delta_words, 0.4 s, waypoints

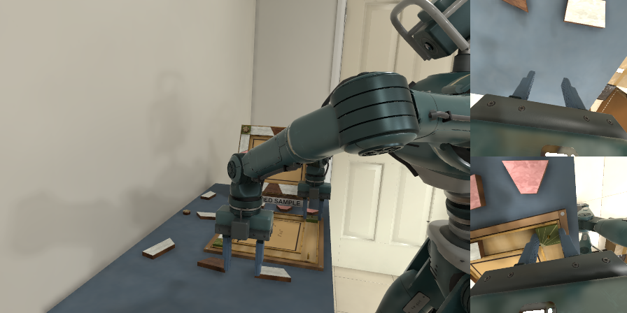R 288 404 1099, 2 100 3, 97 -1 -26, 39. L 28 346 628, 0 100 0, 97 0 -26, 54. Base. Camera 430, 1 18 98, 100 -4 0

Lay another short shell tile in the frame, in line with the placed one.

R up 3 tipaway 0 open 14 L right 0 tipaway 0
